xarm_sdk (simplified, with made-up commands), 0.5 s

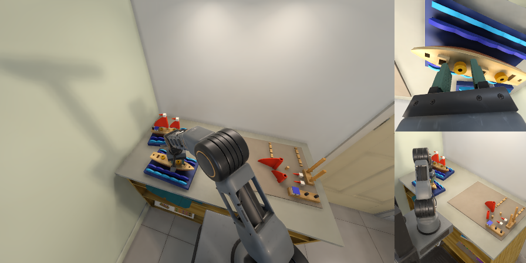R 372 401 913, 0 -1 -100, -43 91 0, 41. Base. Camera 18 189 1555, 67 19 -71, 27 -96 0
arm.set_servo_cartesian([371.7, 401.3, 912.7, -179.8, -0.2, -154.8])
arm.set_gripper_position(375)
base.move(0.0, 0.0, 0.0)

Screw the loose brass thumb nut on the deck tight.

arm.set_servo_cartesian([371.6, 401.5, 912.6, -179.7, -0.2, -142.8])
arm.set_gripper_position(13)
